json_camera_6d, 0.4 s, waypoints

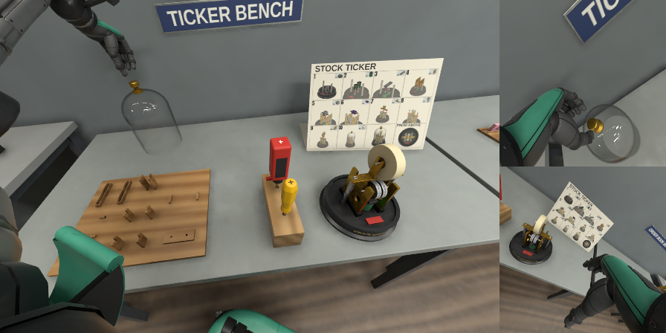R 482 40 181, 6 70 71, 6 -72 70, 96, tips 15 -12 123, 21 106 124, 4 106 125, -13 107 122, -28 104 102. L -390 -313 587, 6 70 71, 8 71 -70, 42, tips 15 -18 124, 21 -76 125, 4 -75 125, -13 -76 122, -28 -78 109. Base. Head 24 38. Camera 1283, -6 -70 -71
{"right": {"position": [0.482, 0.040, 0.181], "rotation": [-0.996, 0.004, 0.084, 0.056, -0.716, 0.696], "gripper": 0.096, "thumb": [0.015, -0.012, 0.123], "index": [0.021, 0.106, 0.124], "middle": [0.004, 0.106, 0.125], "ring": [-0.013, 0.107, 0.122], "little": [-0.028, 0.104, 0.102]}, "left": {"position": [-0.390, -0.313, 0.587], "rotation": [0.995, -0.100, 0.009, 0.078, 0.709, -0.700], "gripper": 0.042, "thumb": [0.015, -0.018, 0.124], "index": [0.021, -0.076, 0.125], "middle": [0.004, -0.075, 0.125], "ring": [-0.013, -0.076, 0.122], "little": [-0.028, -0.078, 0.109]}, "base": [0.000, 0.000, 0.000], "head": [0.413, 0.668]}

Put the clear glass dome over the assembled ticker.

{"right": {"position": [0.482, 0.040, 0.181], "rotation": [-0.997, 0.004, 0.083, 0.056, -0.715, 0.697], "gripper": 0.096, "thumb": [0.015, -0.012, 0.123], "index": [0.021, 0.106, 0.124], "middle": [0.004, 0.106, 0.125], "ring": [-0.013, 0.107, 0.122], "little": [-0.028, 0.104, 0.102]}, "left": {"position": [-0.401, -0.305, 0.608], "rotation": [0.992, -0.122, 0.038, 0.114, 0.706, -0.698], "gripper": 0.042, "thumb": [0.015, -0.018, 0.124], "index": [0.021, -0.076, 0.125], "middle": [0.004, -0.075, 0.125], "ring": [-0.013, -0.077, 0.122], "little": [-0.028, -0.077, 0.109]}, "base": [0.000, 0.000, 0.000], "head": [0.412, 0.668]}
